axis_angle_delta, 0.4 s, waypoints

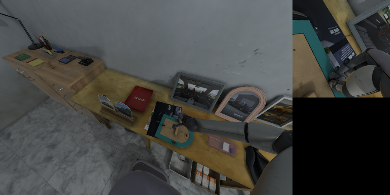R 486 -53 30, 1 0 -100, 95 33 1, 0, tips 12 32 104, 20 42 105, 6 43 104, -8 36 46. Base. Head 25 51. Camera 117 30 672, 56 27 -78, 43 -90 0

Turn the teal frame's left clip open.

position: 0.5 0.2 -0.5; rotation: 0.01 0.02 -1.00 20.8; thumb: 0.3 2.0 -0.8; index: -0.2 -0.8 -0.3; middle: -0.1 -0.5 -0.2; ring: 0.0 0.0 0.0
base: 0.0 0.0 0.0
